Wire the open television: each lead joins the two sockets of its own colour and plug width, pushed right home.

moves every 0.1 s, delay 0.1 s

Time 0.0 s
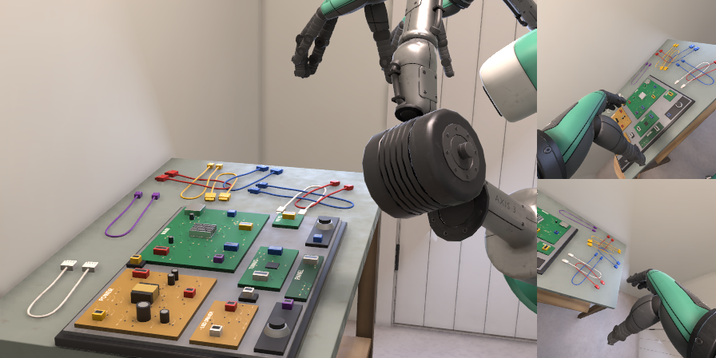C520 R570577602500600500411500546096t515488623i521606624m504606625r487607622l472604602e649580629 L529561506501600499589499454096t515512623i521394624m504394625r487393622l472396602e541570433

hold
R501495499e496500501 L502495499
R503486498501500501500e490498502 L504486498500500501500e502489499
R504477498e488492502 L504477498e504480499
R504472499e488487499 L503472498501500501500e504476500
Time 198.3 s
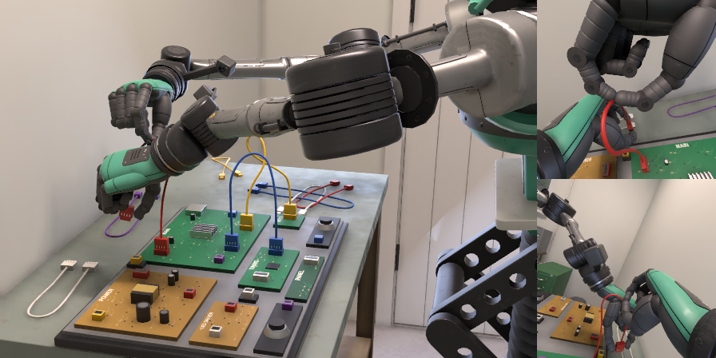C520 R458589514501572431466435432000t518539607i520551608m506545563r490543556l478542551e542573592 L451615516484591539598519497011t515474624i515439626m507457574r491460566l479461559e520552422

R503512489 L504504483499503496500t500500501i500502499
R504514484 L505506476498505494500t501495499i501506498m500500499l500500499
R505516479i501491494 L507509469498507493500t501489497i502510496m500500497r500500497l500500497e515491482
R505517476 L508510464499507492500t501484495i502513495l501500497e517490481
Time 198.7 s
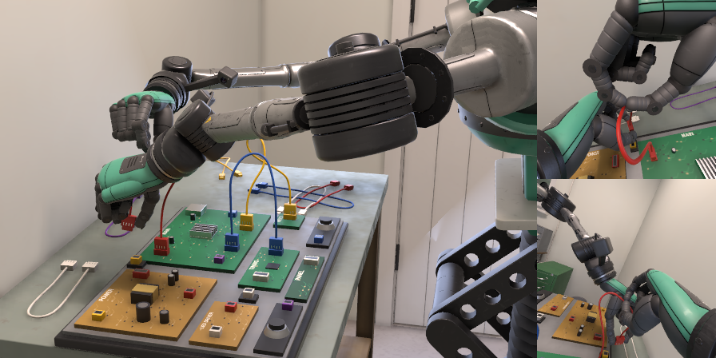C520 R460594509501572430466435432000t518539607i520552609m506545563r490543556l478542551e542576589 L453617508492592538599512491009t515473625i516442625m507457574r491460566l479461559e524550416

R505513478 L508509466499507492500t501486496m500500497
R505509481 L506508472499506493500t501485496i502514495m500500497r499500497l501499498
R504505487 L504506480499504496500m500500497l500500498
R502502492 L503505487499503497500m500500497r500500497l500500498
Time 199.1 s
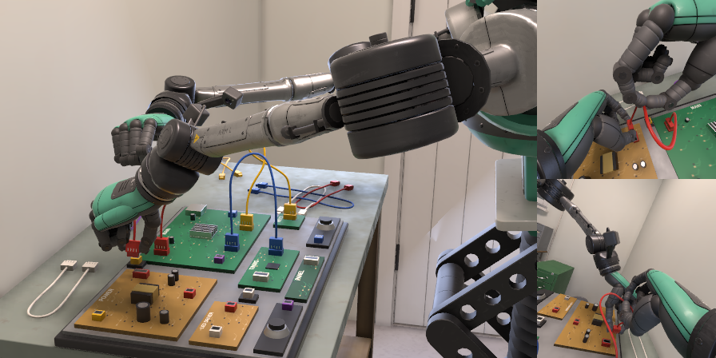C520 R462599500501572431466435432000t519539607i520552609m506545563r490543556l478542551e542578585 L456621494505593537598502482007t515472624i516442625m507457570r490460562l479460556e530548411

R501500496 L502502494m500500497r500499497l500500498
hold
Lm500500497r500499497l500499498
hold
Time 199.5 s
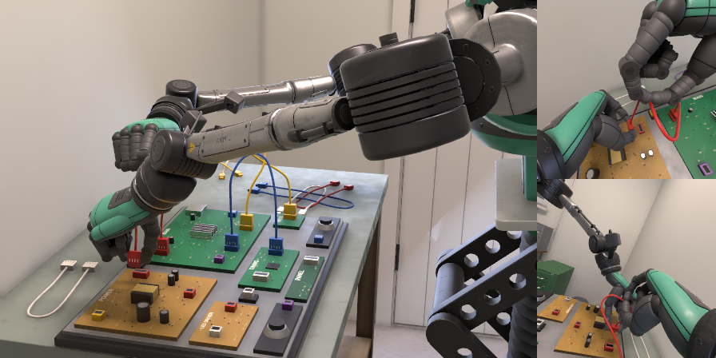C520 R462599498501572431466435432000t519539607i520552609m506545563r490543556l478542551e542579584 L457622492507593536598500480007t515472624i516442625m507456566r490459558l478460553e531547410

R500500501 L500500500501500500500
R501501505 L501501503505500500500m500499498r500499499l500499499
R502502509 L502503506510500499500
R503503511 L503504509513501499500
R503503510 L503505509513501500500m500499499r499499499l500499499
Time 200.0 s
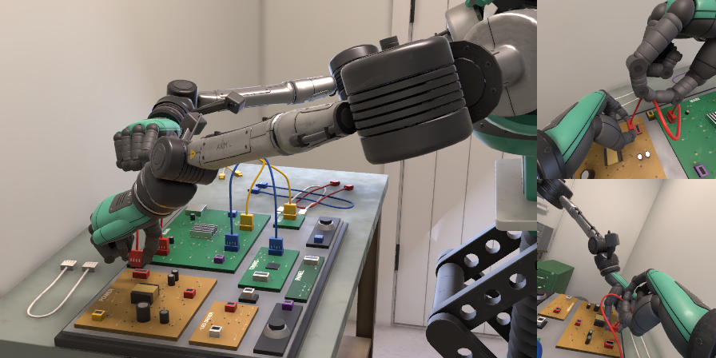C520 R463600501501572431466435432000t519539607i520552609m506545563r490543556l478542551e543580587 L457623494508589545598501480008t515472624i516442625m507455564r490458557l478459552e531549410

R502505506 L502506506508500500500
R501507502 L501507502503500500500
R500507500 L500507500
R500506500 L500508499
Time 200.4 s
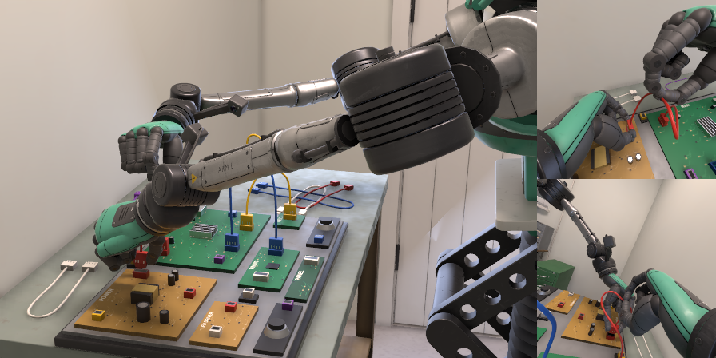C520 R463603503501572431466435432000t519539607i520552609m506545563r490543556l478542551e544581587 L458625497508584554598503480008t515472624i516442625m507455563r490458556l478458551e531551410

hold
L501503499
hold
hold
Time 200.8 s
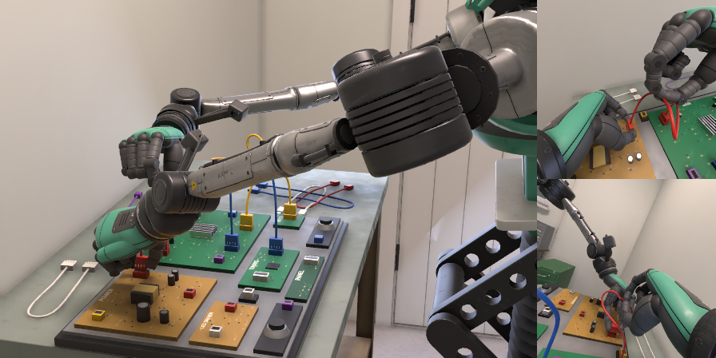C520 R463604503501572430466435432000t519539607i520552609m506545563r490543556l478542551e544581587 L458626496508584554598504480008t516472624i516442625m507454563r490458556l478458551e531551410

L500503499
hold
hold
L501505498
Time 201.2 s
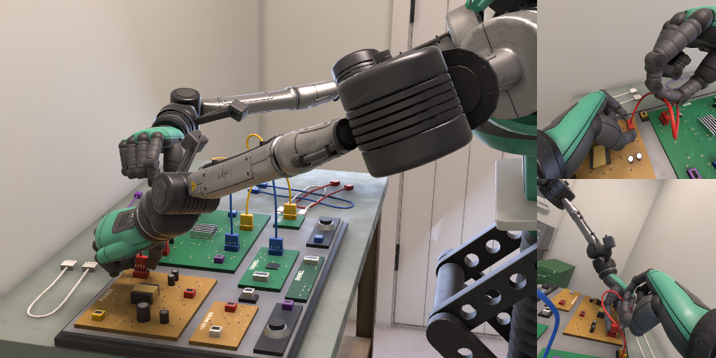C520 R463604503501572430466435432000t519539607i520552609m506545563r490543556l478542551e544581587 L458626496508584554598504480008t516472624i516442625m507455563r490458556l478458551e531551410

L502507498t501478493i504521492
L502508497t502471489i505527487
L502509497i505528486
Lt502471489i503529486r500499500
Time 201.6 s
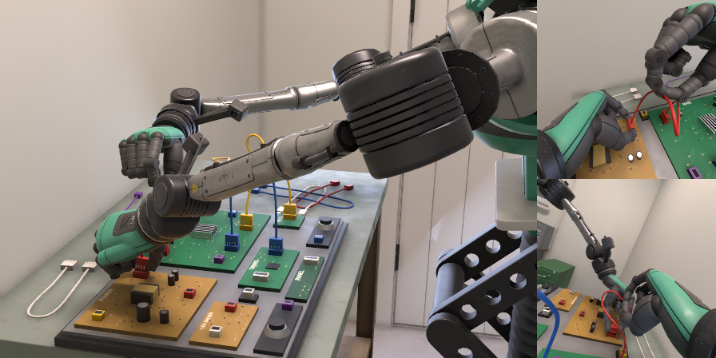C520 R463604503501572430466435432000t519539607i520552609m506545563r490543556l478542551e544581587 L458627496508583555598504480007t517471624i518442626m507455563r490458556l478458551e531551410

hold
hold
hold
hold
hold
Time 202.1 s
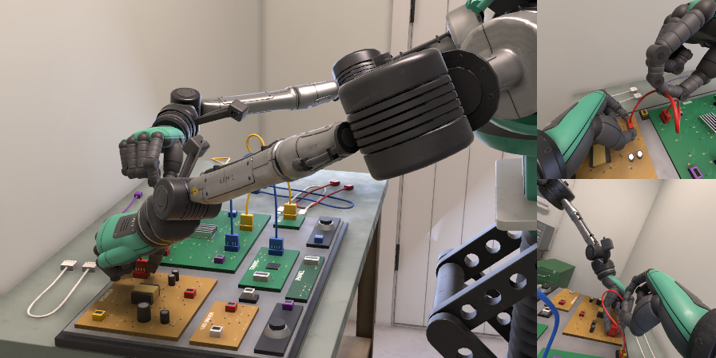C520 R463604503501572430466435432000t519539607i520552609m506545563r490543556l478542551e544581587 L458628496508583555598504480007t517470624i516442626m507455563r490457556l478458551e531551410

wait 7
Lt501472489
hold
hold
Lt500473490i505528487
Rt500506496i500494495m500500501r500499501l500500501 L500504499t500487496i502514495
Rt499496499i499506498m500499505r500500503l500500503 L500503499t500501500i499500500
Rt498484501i497519499m500499510r500498508l501498507 L500501499i499499500
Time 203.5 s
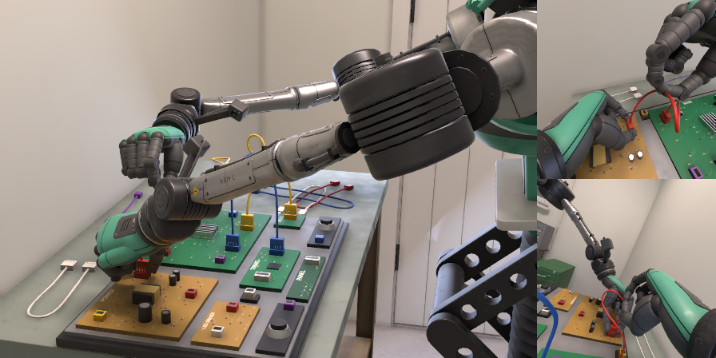C520 R463604503501572430466435432000t518538607i520552608m506545563r490543556l478542551e544581587 L458628496508583554598504480008t516471624i516442626m507455563r490457556l478458551e531551410

Rt498482500i496523500m500499509r500498508l501498505 L500498498t500501500i500498500
Rt499483501m500500507r500498506l500499503 L500495495t500501500i500498500
Rr500499503l500500502 L499492491t500503500i500497500
Rt500496500 L499492489t499509500i499488499m500500503r500500503l500500502e503493497
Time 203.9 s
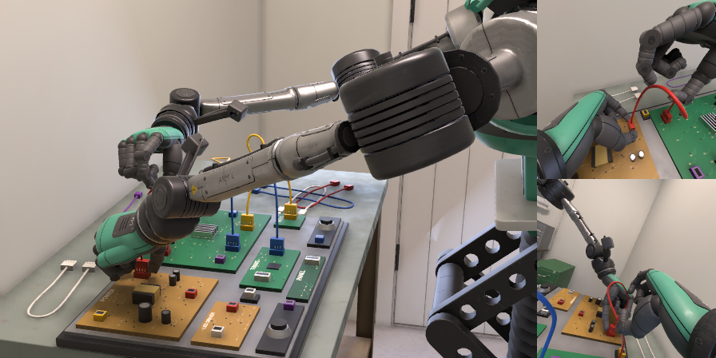C520 R463604503501572430466435432024t516520607i516575608m506544573r490541565l478540557e544581587 L458627494508584554598503480011t517473624i516439626m507455563r490457556l478458551e532550409

Rr500500501e499496502 L498493489t499507500i500490499m500502507r500503506l501502505
R500498503l500500501 L498495492t499503500m500503506r500501504l501503506
R500493506 L499496495t499498500i500498500m499501508r500502506l500501503
R501490510 Lr500501505l500500502
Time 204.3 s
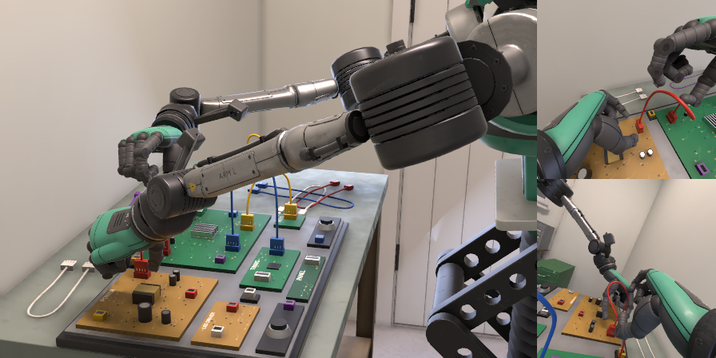C520 R463603504501572431466435432026t517518607i516576608m506544574r490540566l478540558e544580589 L457624490508584554598503480022t516480624i515429625m507457569r490459561l478460556e534548408

R501486514l501500501 Lr500502503l500500502
R500485517 Lm500500502r500500502
R500486516l501499501
R500489511 Ll501500501
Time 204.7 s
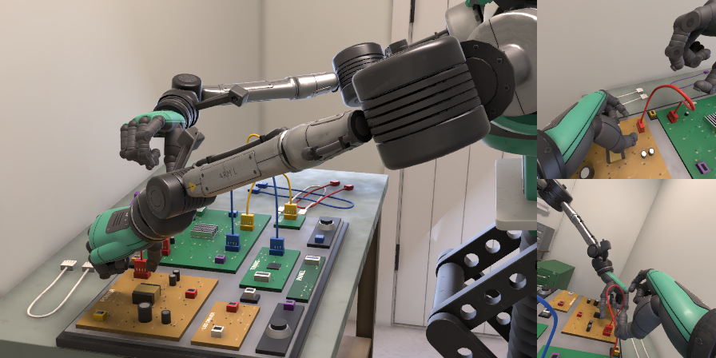C520 R463597510501572431466435432026t517518607i516576608m506544574r490541566l479540559e545578594 L457624490508584554598503480020t515478624i515428625m506457574r490460565l478460558e534548408

R501493507
R501496503
Ll500501501
hold
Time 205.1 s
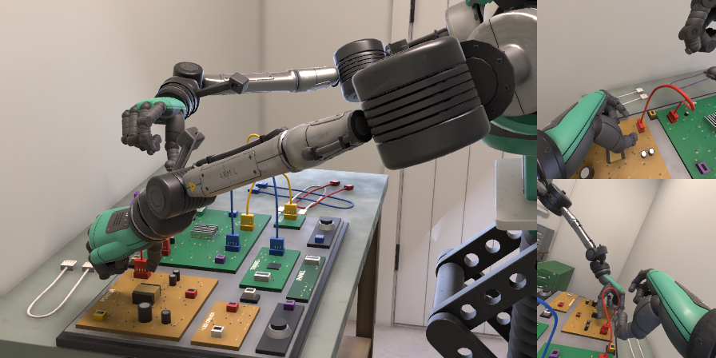C520 R463595513501572431466435432026t517518607i516576608m506544574r490540566l479539560e545578595 L457624490508584554598503480020t515478624i515428625m506457574r490460566l479460559e534548408

R500500500
R500500501t500503500i500497500 Lt500504500i500497500
R501501507501501499500t501509500i501491500 L500499500i500496500
R503503514502503499500t501512500i502488500 L500498500499501500500
R505506526504506499500i502488500 L499496500
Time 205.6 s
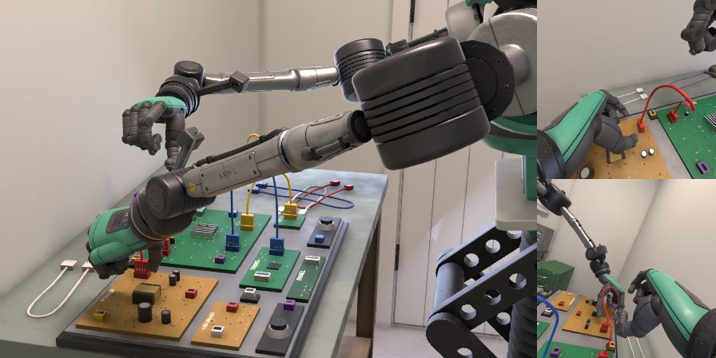C520 R464596515500573432464436432016t517525607i517568608m506544574r490540566l479539560e546578598 L457624490509584553598503480025t515481624i515425625m506457574r490460566l478461559e534548408

R506508538505509498500i500495500 L499494500499502500500
R508511549507511498500t500504500i500496500e524497542 L498493500498503500500
R509513555508512498500t500498499i500498499e527493544 L498492500498503500500
R509512557508513497500t500497498i501495498m500500499r500500499l500501499e529491541 L498492500498502500500
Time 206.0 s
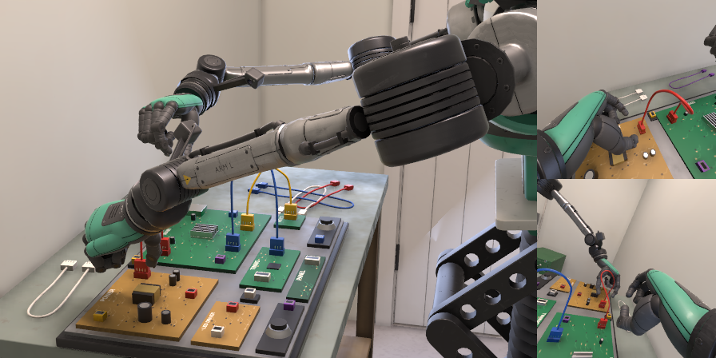C520 R466600535492579440452444432006t517531607i518561608m506544574r490540566l479539560e556577615 L456621490510585551597503476026t515481624i515424625m506457574r490460566l478461559e534548408

R510513557508513497500t500500499i500499500m499500500r500499500l500501500e530490537 L497493499498502500500
R510513557508513497500t500503500m500500501 L496492499498503500500
R509513558508513497500m500500501r500500501 L496493499498503500500
R509513557508513497500t500501500i500499499r500501500l500499500 L496494499498503501500
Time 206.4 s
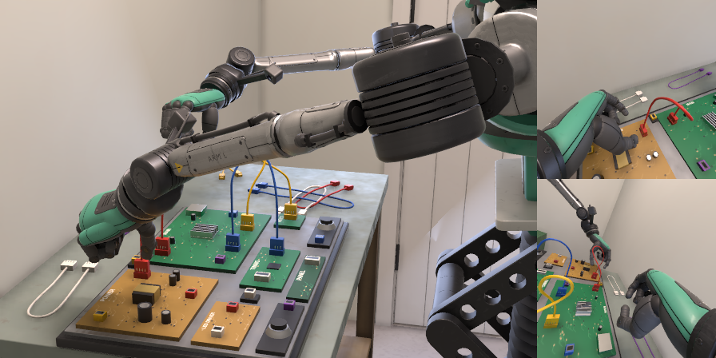C520 R470606560485586452437454438005t517532606i518560608m506544575r490540566l479540560e569573629 L455618489512587548596502472026t515481624i515424625m506457574r490460566l478461559e533547408

R509513557509513497500t500502500i500501500e527485522 L496494499497503501500
R509513557509513497500t500501500e525484519 L495494499497503500500
R508513557508513496500i500501500e523486515 L495494499498502500500
R508514557507513495500e521489512 L495495498498502500500
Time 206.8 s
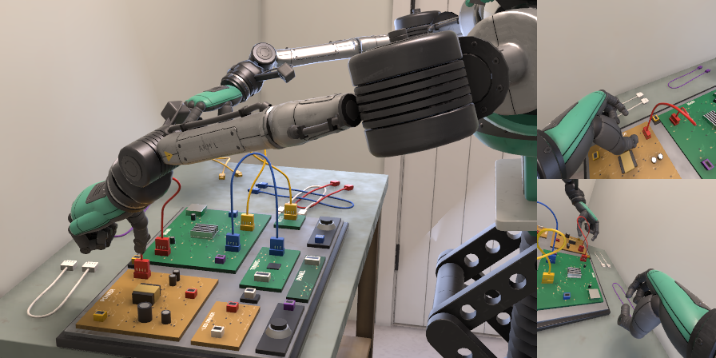C520 R473613586481592466423465447004t518533606i518561608m506544575r490541566l479539560e580567638 L453616489514589544595501468026t515481624i515424625m506457574r490460566l478461559e532546409

R508513558507513494500e519489510 L494494498498503501500
R508513558506513494500 L495494498498503501500
R508513558506513494500 L495494498498503501500
R508514557506514493500 L495494499498503500500
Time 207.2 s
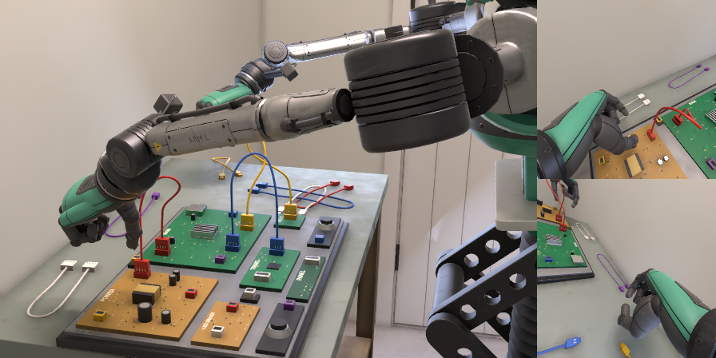C520 R477619611483596478412476460004t517533606i518561607m506544575r490541566l479539560e587564641 L450613488514590541593502464026t515481624i515424625m506457574r490460566l478461559e531546410

R508514557506514493500 L495494499498503500500
R508514558506513493500 L495494499498502500500
R508514557506513493500e500494501 L495494498498502501500
R507513557506513493500 L495494498498503501500
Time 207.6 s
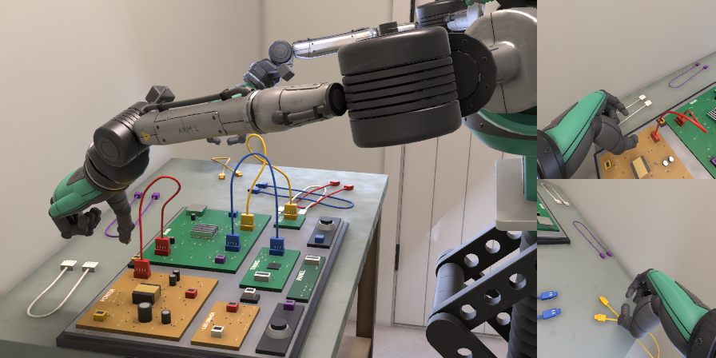C520 R480625636491599489403488477004t517533606i518561607m506544575r490541566l479539560e589562642 L448611487515591538592501461026t515481624i515424625m506457574r490460566l478461559e530545411

R507512557506513494500 L495494498498503501500
R507513550506512494500 L496496499498502500500
R505510542505510495500 L496496499498501500500
R503506531504507497500 L497497499499501500500
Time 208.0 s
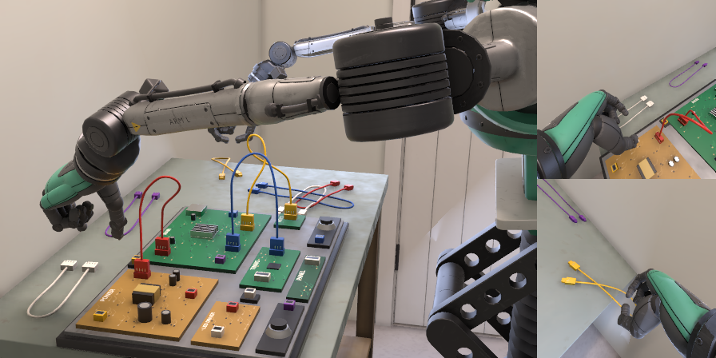C520 R483630658498600497400498494004t517533606i518561607m506544575r490541566l479539560e586562641 L446609486516592535591500458026t515481624i515424625m506457574r490460566l478461559e528545413

R502504520503505498500 L499498500499501500500
R501502509 L500499500
R501500502
hold
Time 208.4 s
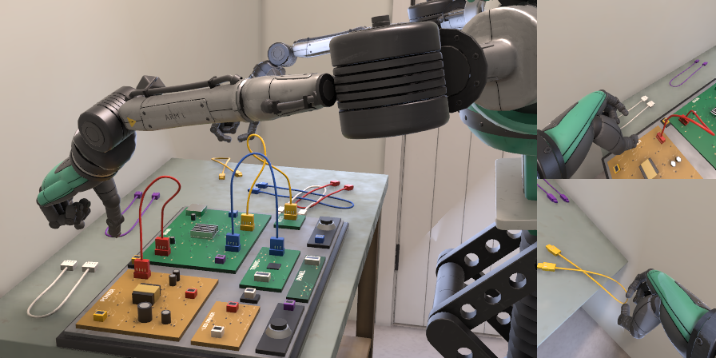C520 R484631664500600500400500499004t517533606i518561607m506544575r490541566l479539560e585563641 L446609486516593534590500457026t515481624i515424625m506457574r490460566l478461559e528544413

hold
R499502500503500500500
R498505500506500500500
R496508498510500500500
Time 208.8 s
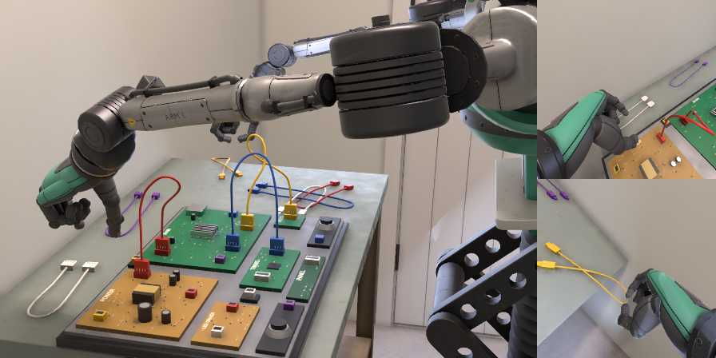C520 R483632664500600504400500499004t517533606i518561607m506544575r490541566l479539560e585563641 L446609486516593534590500457026t515481624i515424625m506457574r490460566l478461559e528544413

R495510498513500500500
R494511498513500500500e496498499
R495512498511499500500e494499499
R497512499507499501500
